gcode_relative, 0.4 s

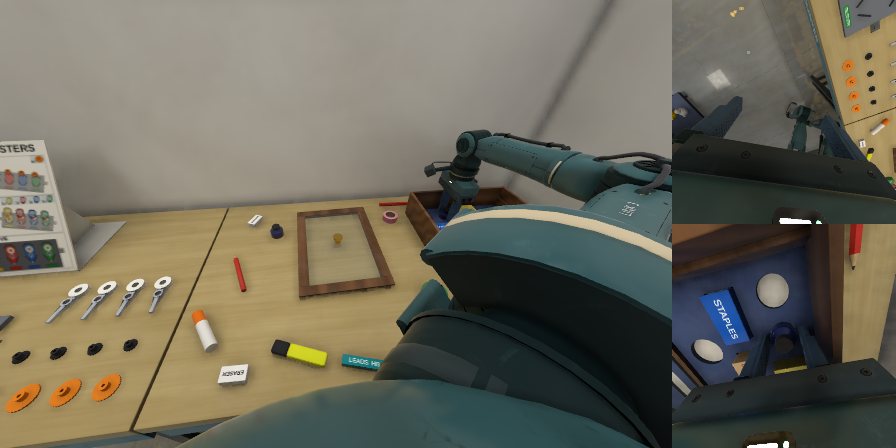R 240 -684 30, 1 0 -100, 78 -63 0, 41. L 425 445 287, 0 0 -100, 22 -98 0, 110. Base. Head -45 39. Camera 90 -60 435, 55 -55 -64, -71 -71 0

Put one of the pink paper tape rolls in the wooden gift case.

T1 G91 G1 X12.9 Y11.4 Z62.9
